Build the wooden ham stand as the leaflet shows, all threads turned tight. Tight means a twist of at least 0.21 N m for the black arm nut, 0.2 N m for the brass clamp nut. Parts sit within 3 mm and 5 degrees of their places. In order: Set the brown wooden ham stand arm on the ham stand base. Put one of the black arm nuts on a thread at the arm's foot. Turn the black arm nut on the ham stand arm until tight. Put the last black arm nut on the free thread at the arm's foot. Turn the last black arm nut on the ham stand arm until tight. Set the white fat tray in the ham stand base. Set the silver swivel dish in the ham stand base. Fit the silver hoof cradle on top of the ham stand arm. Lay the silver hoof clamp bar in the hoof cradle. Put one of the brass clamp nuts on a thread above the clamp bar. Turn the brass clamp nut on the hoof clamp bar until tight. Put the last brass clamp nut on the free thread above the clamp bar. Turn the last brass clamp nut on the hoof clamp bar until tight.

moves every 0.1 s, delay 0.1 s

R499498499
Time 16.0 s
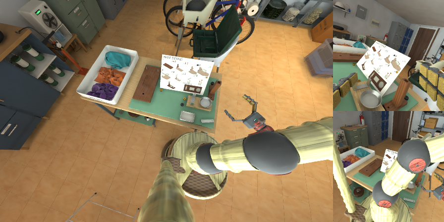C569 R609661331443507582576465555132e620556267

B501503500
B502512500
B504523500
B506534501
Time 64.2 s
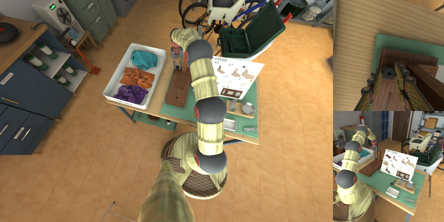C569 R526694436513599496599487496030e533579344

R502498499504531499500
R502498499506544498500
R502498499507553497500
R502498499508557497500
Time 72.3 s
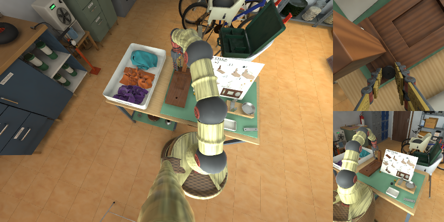C569 R526694436513599496420508440030e533580344

R502497499508558497500
R502498499508558497500
R501498499508558497500
R501498499508558497500
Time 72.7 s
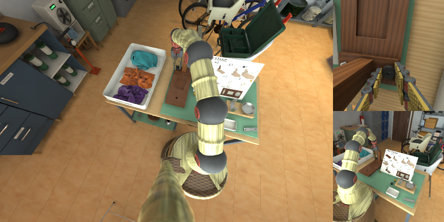C569 R527694436513599496404514523030e533581344

R501498499508558498500
R501498499508557498500
R501497499509557498500
R501497499509557497500
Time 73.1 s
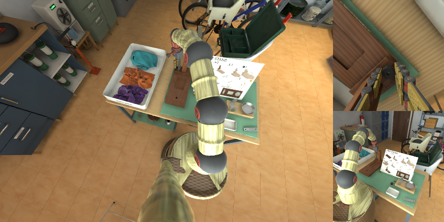C569 R526695436513599496456510589030e533581344

R501497500508557498500
R501497500508558498500
R501497500509558498500
R501497500509556497500
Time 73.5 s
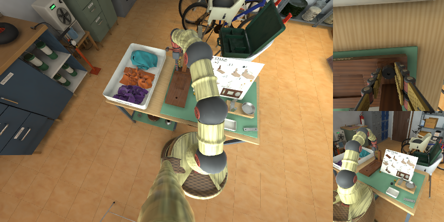C569 R527695435513599495540499592030e533582344

R501496500508548498500
R501497500506537498510
R501497501504521498509
R502497501502505499500
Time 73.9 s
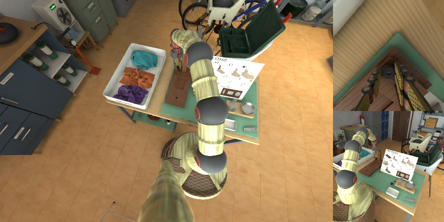C569 R526695436513599495587491549030e533581344

R502497501500486500500
R502497501497470501500
R501498498495456501500
R500498498494447502500
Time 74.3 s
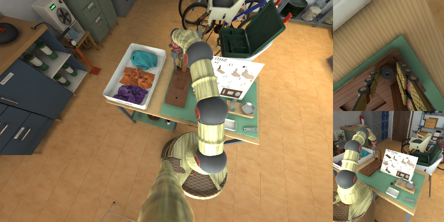C569 R527694436513599496570494571039e533581344

R500498498493443502500
R501498498492443502500
R501499498492443502500
R501498499493443502500
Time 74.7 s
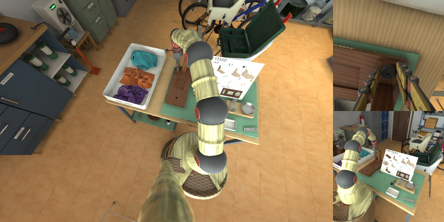C569 R526694436513599496493505600039e533581344

R501498498493443502500
R501498498493443502500
R501498499492443502500
R501498499492443502500
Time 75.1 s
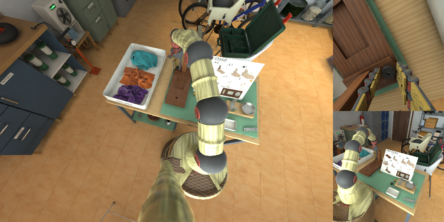C569 R526695436513599496420513558039e533580344

R501498499493443502500
R501498498493443502500
R501497498493443502500
R501498499493443502500
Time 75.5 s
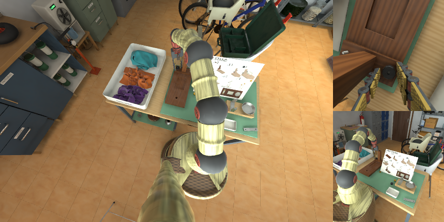C569 R526694436513599496404512475039e533580344

R501499499492443502500
R501499498492443502500
R501498499493443502500
R501497499493443502500
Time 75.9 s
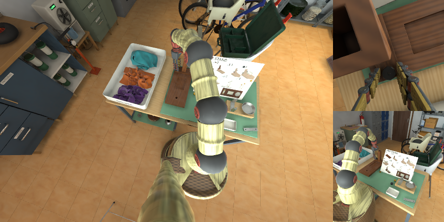C569 R527695436513599496456502410039e533580344

R501498498493443502500
R501498498493443502500
R501497499493443502500
R500498499493443502500
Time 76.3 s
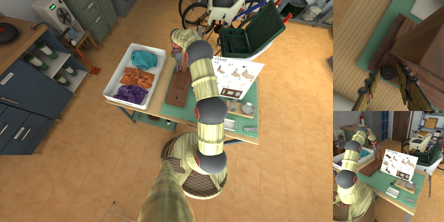C569 R527694436514599496540491409039e533580344

R500499499492443502500
R501498499493444502500
R501497499494452502500
R501498498495463501489
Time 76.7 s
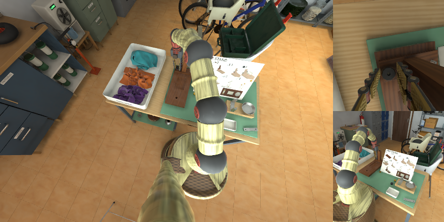C569 R527695436514599496594486470039e533580344

R501498499497479501500
hold
R501498499500499500500
hold
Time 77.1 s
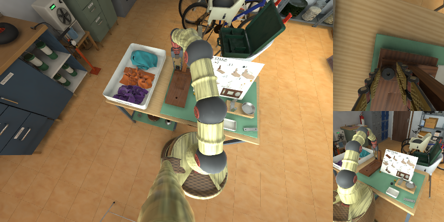C569 R527694436513599496599486496037e533580344

hold
R502498498
hold
R502498498500500500496
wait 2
R502498498502515499500
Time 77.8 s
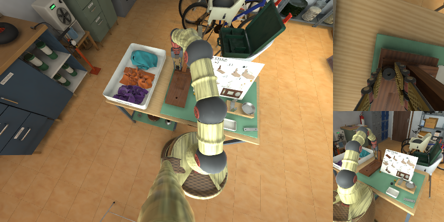C569 R526694436513599496599487496030e533580344

R502498498504531499500
R502498498506545498500
R502498498507553497500
R502498498507557497500
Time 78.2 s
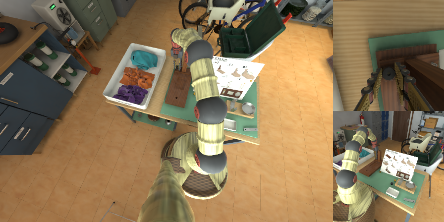C569 R526695436513599496589487457030e533580344

R501498498507558498500
R501498498508558498500
R501498498508558498500
R501498499507557498500
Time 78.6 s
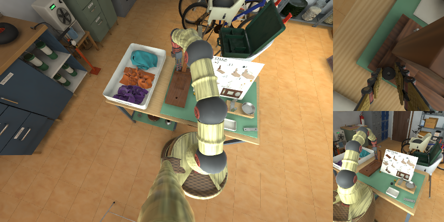C569 R527695436513599496525493403029e533580344

R500499499507557498500
R500499499508557498500
R500499500509557498500
R501499501509557498500
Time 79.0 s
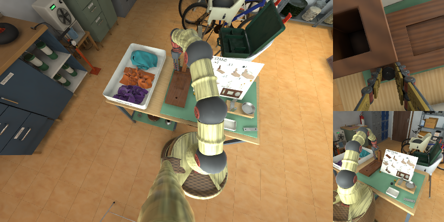C569 R526694436513599495443504418029e533581344

R501499501508557498500
R501498501508557497500
R501498501509558497500
R502498501509558497500
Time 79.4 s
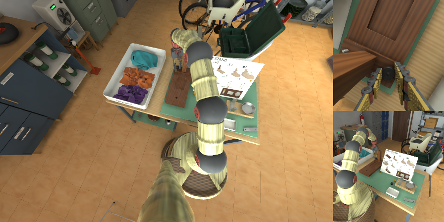C569 R526695436513599495401512491030e533581345

R502498501509557497500
R502498501509557497500
R503498501509557497500
R503497501508557498500
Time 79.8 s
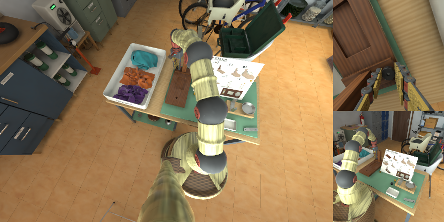C569 R526695436513599496430513570030e533581344

R503497500508557498500
R503497500509557497500
R503497500509557497500
R503497499508557497500
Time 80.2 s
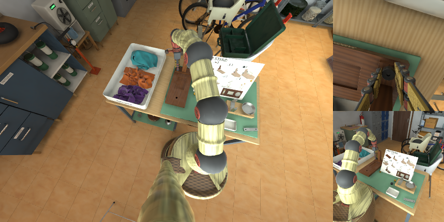C569 R526695435513599496508503600029e533581344

R503496499508556497500
R503496499507548498500
R502496498506538498510
R502496498504522498509
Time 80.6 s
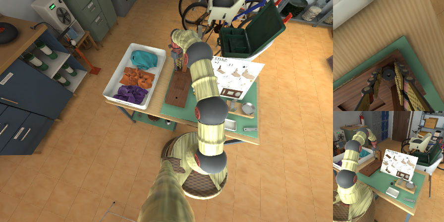C569 R527695435512599496577493563029e534581343

R502496498501505499500
R501496498498486499500
R501496498496470500500
R500498499495456501500
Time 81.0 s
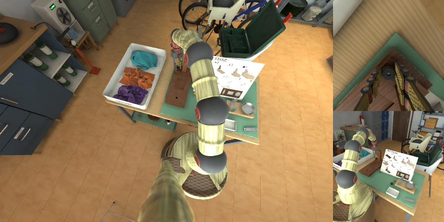C569 R527695436513599496584491554035e533581343

R501499499494447502500
R501498499493444502500
R501497499492444502500
R501498498492443502500
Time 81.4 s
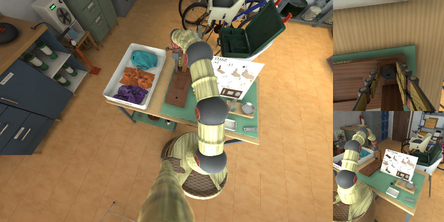C569 R527695436513599497525500597038e533581343

R501499498493443502500
R501499498493443502500
R501498499492443502500
R501498499492443502500
